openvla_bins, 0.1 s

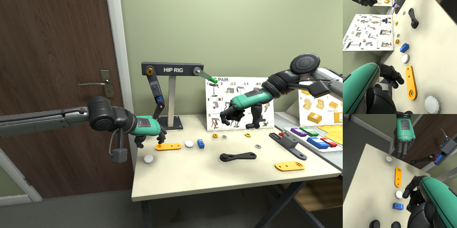R 219 45 416, -4 87 49, -97 -14 17, 30, tips 16 16 107, 16 78 107, 6 43 74, -10 40 66, -21 39 60. L -76 105 456, -10 62 78, -92 24 -31, 52, tips 15 -13 125, 24 -80 126, 7 -80 125, -10 -40 66, -22 -40 59. Base. Camera 407, 4 -88 -48

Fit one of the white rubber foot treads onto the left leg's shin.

128 128 128 128 128 128 80 128 128 128 128 128 128 128 128 128 128 128 128 128 128 128 126 134 131 109 120 117 140 128 128 128 128 128 128 128 128 128 128 128 128 128 128 128 128 128 128
